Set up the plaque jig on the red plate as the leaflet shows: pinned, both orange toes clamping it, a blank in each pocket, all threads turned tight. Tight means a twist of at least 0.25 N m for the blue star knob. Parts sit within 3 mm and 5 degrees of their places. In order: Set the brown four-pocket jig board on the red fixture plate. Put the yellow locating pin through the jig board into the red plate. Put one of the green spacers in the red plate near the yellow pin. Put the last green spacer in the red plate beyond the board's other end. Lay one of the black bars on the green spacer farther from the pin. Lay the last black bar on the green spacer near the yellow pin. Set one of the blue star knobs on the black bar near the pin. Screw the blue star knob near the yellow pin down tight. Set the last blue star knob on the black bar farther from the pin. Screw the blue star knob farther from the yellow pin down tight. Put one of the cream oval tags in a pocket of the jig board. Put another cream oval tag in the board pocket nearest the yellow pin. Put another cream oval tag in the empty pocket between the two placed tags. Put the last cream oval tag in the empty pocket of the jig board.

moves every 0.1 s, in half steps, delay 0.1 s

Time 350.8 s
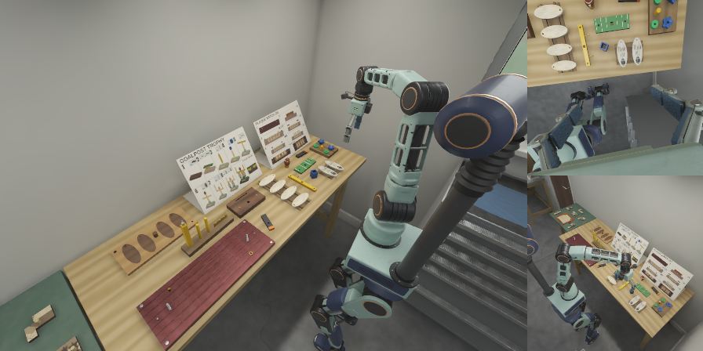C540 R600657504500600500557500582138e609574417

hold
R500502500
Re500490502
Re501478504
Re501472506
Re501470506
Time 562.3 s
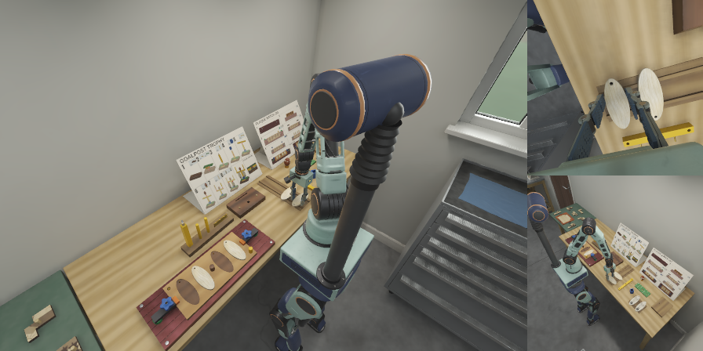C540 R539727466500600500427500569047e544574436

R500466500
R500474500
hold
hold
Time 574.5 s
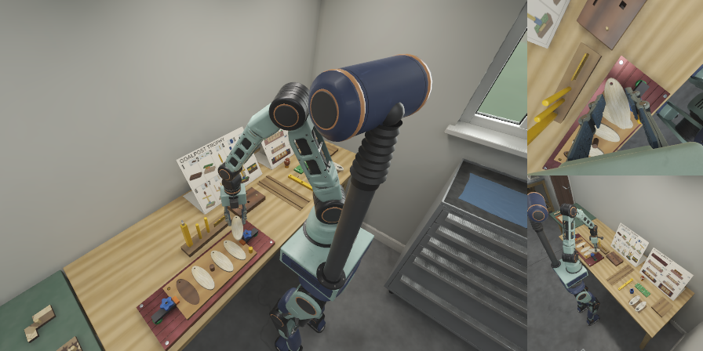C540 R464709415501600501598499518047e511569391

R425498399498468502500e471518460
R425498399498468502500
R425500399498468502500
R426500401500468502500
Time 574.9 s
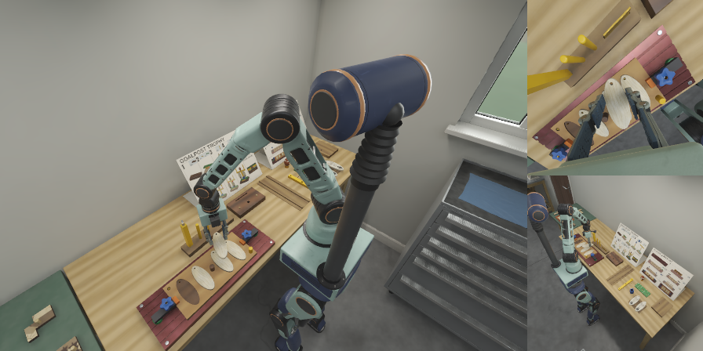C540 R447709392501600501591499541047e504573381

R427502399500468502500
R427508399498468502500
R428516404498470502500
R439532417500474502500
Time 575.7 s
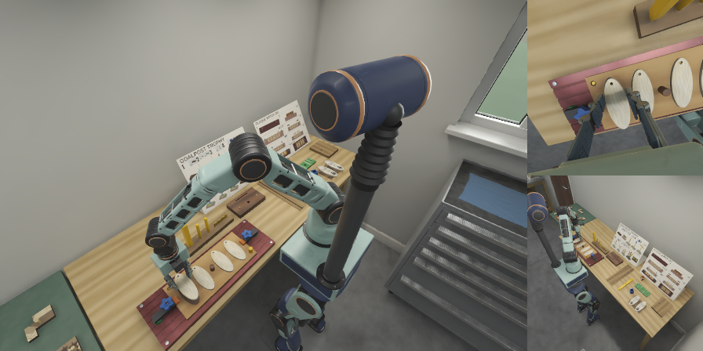C540 R421718355501600501568499574047e486590367

hold
hold
hold
hold
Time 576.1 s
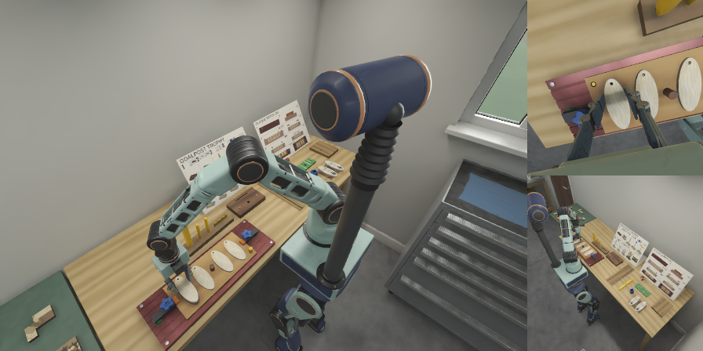C540 R421721355500600500568500574047e485591367

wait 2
R500504498
R500508498
R500510498
R502510498
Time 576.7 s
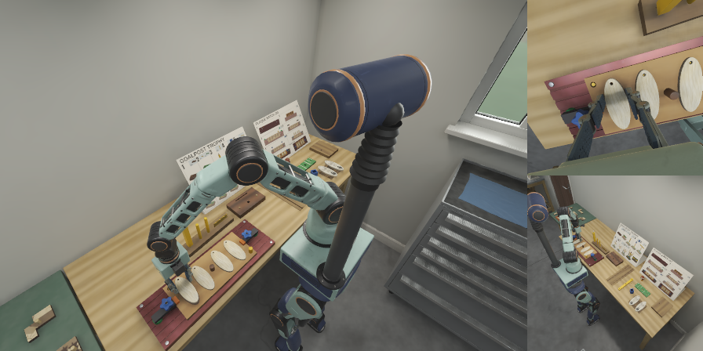C540 R421722355500600500568500574047e485591367

R502512498
R502514500
R500514500
hold
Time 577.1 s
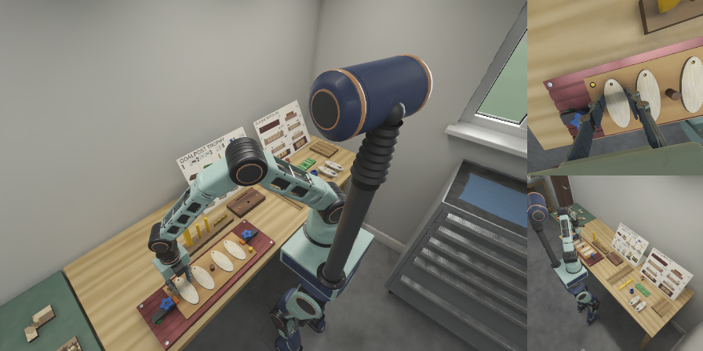C540 R421723355500600500568500574047e484592366

R500514500502500500500
hold
hold
R500500502500500500510
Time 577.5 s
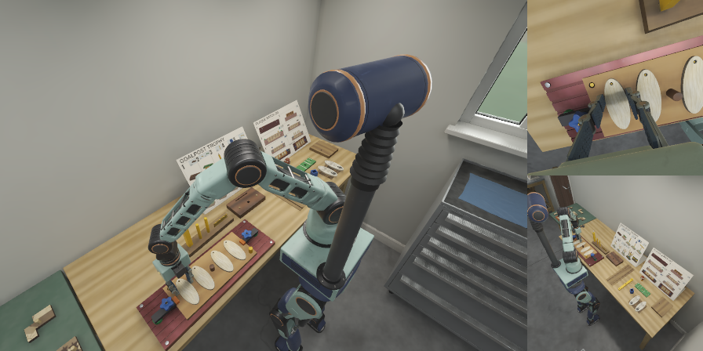C540 R421724355500600500568500574047e484593366

R500498502500500500508
R498498500
hold
hold
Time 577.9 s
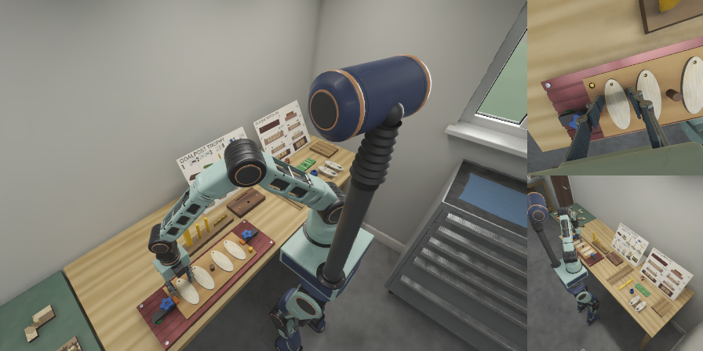C540 R421724355500600500568500574055e484593366

R500500500
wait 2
R500484500
R500468500
R502454500
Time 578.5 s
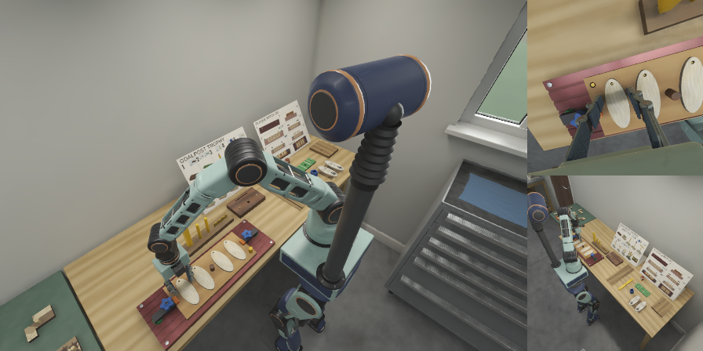C540 R421722355500600500568500574055e484592366

R502448500500500500540
R500438500500500500540
R500432500500500500540
R500428500500500500540
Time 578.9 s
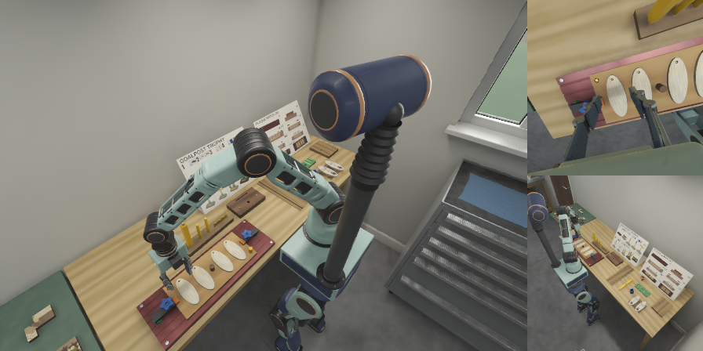C540 R421710355499600500568500574069e489586368

R500428500500500498540
R500442500502500498540
R500462500502500500535
R500482500500500500500
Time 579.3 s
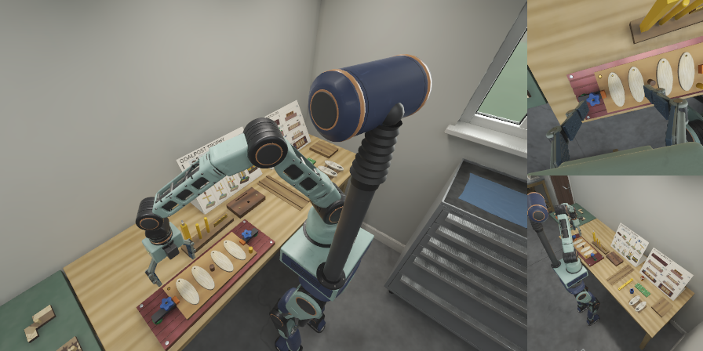C540 R421696355500600501568500574124e495581369

hold
hold
hold
hold
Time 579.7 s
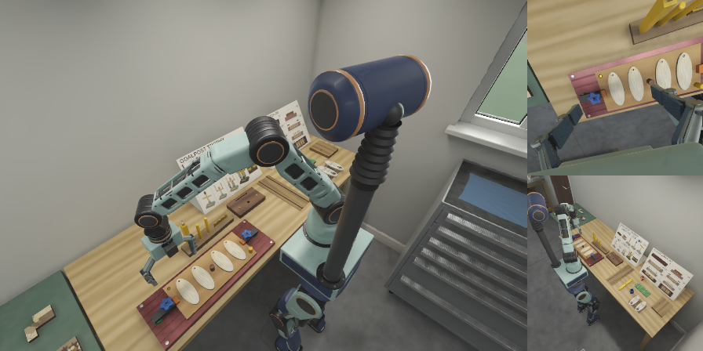C540 R421694355500600501568500574138e497580370

hold
hold
hold
hold
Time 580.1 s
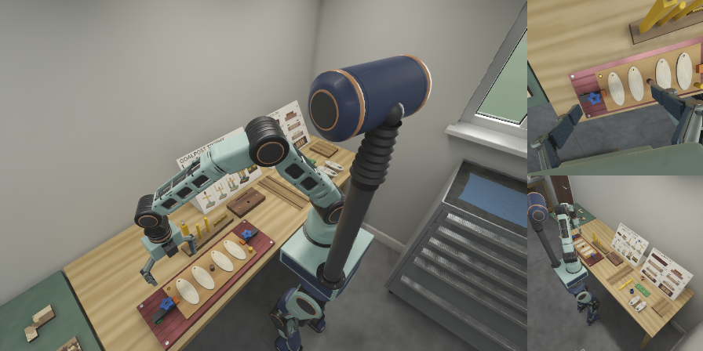C540 R421694355500600501568500574138e496580370

hold
hold
hold
hold
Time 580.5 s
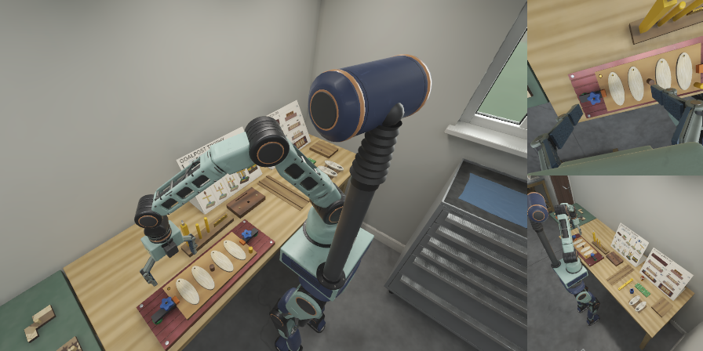C540 R421694355500600501568500574138e496580370

done
